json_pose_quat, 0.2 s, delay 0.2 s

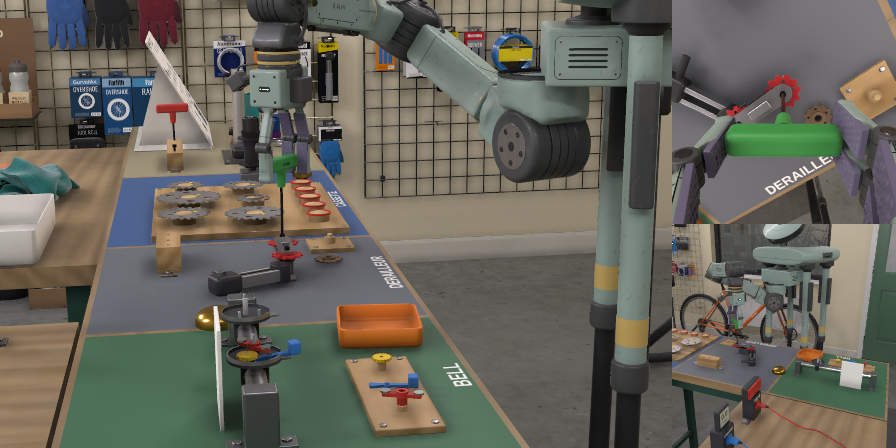R 607 72 151, 0 0 -100, -35 -94 0, 73. Base. Camera 309 1680 452, 13 -96 -23, -99 -13 -1
{"arm": {"position": [0.607, 0.072, 0.151], "rotation": [0.002, -0.984, 0.177, 0.000], "gripper": 0.073}, "base": [0.000, 0.000, 0.000]}

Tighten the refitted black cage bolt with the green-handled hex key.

{"arm": {"position": [0.606, 0.074, 0.151], "rotation": [-0.002, -0.790, 0.613, 0.001], "gripper": 0.064}}
